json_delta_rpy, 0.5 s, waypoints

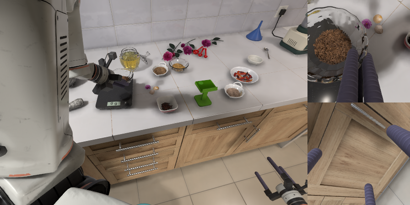R 645 -306 634, 80 53 -29, 50 -85 -17, 116. L 493 430 956, 66 -16 -73, 8 -96 28, 10. Camera 121 40 1410, 57 35 -74, 53 -85 0

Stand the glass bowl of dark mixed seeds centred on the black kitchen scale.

{"right": {"position": {"x": 0.8, "y": 0.3, "z": 0.1}, "rotation": {"roll": -0.1, "pitch": 0.0, "yaw": 0.0}}, "left": {"position": {"x": -26.3, "y": 28.2, "z": -42.8}, "rotation": {"roll": 0.1, "pitch": 0.2, "yaw": 4.2}, "grip": 0.00}}
